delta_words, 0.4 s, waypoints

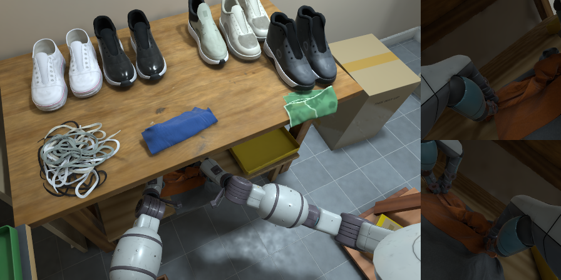R -8 1110 569, -21 93 31, -51 -37 77, 0, tips 21 52 154, 30 63 155, 6 59 154. L -203 1102 544, -7 92 40, 15 40 -90, 0, tips 22 -47 154, 31 -64 155, 6 -61 153. Base. Camera 1495, 1 83 56, 100 -1 0

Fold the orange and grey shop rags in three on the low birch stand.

R right 3 up 9 away 1 tipaway 0t502505497i499499499m500507500 L right 0t503472489i498521491m500506497 B500500500
